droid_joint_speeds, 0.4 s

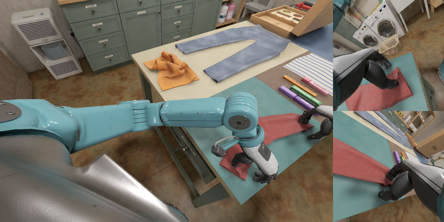R joints 86 41 -86 77 72 -45 14, 653 -220 838, 1 0 -100, 90 43 1, 50, tips 15 14 124, 21 79 126, 4 78 126. L joints 54 9 -60 105 56 -80 -14, 385 -86 837, 0 0 -100, -1 100 0, 49, tips 16 -15 125, 21 -79 125, 4 -79 125. Torso joints 240. Base. Camera 156 43 1285, 49 34 -80, 58 -82 0

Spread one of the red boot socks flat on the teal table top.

[0.11, 0.03, 0.01, 0.10, -0.03, -0.13, 0.16, 0.46, 0.000, -0.002, 0.000, -0.002, 0.003, 0.000, 0.000, 0.006, -0.001, 0.11, -0.03, 0.07, 0.09, 0.09, -0.15, 0.11, 0.45, -0.002, 0.009, 0.000, 0.000, -0.004, 0.000, 0.000, -0.006, 0.000, 0.002, 0.000, 0.000, 0.000]
